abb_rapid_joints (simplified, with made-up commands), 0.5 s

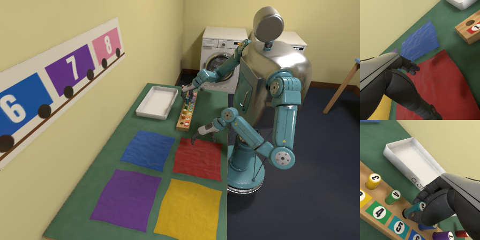R joints 32 27 -42 123 5 -103 60, 457 -166 74, -1 -1 -100, 97 -26 -1, 15, tips 15 29 125, 21 59 126, 4 60 126. L joints 13 47 -24 138 21 -87 47, 402 243 83, 0 0 -100, -100 0 0, 96, tips 15 12 123, 21 -106 124, 4 -106 125. Torso joints 287. Base. Camera 576 897 818, -5 -75 -66, -100 6 1
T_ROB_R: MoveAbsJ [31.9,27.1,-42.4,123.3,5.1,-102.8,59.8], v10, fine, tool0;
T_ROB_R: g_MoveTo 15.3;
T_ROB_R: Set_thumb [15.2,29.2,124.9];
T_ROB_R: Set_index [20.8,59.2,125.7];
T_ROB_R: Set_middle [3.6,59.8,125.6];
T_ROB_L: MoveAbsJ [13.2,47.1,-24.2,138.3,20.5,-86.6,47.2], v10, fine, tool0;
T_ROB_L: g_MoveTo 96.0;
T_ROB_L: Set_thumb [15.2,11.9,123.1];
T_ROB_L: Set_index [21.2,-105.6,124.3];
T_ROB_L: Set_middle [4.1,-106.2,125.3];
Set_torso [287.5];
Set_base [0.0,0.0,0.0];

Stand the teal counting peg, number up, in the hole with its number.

T_ROB_R: MoveAbsJ [30.7,27.2,-42.9,122.0,4.0,-100.5,60.2], v30, fine, tool0;
T_ROB_R: g_MoveTo 0.4;
T_ROB_R: Set_thumb [15.5,36.3,123.3];
T_ROB_R: Set_index [21.0,56.0,124.8];
T_ROB_R: Set_middle [3.8,57.7,124.7];
Set_base [0.1,0.0,0.0];
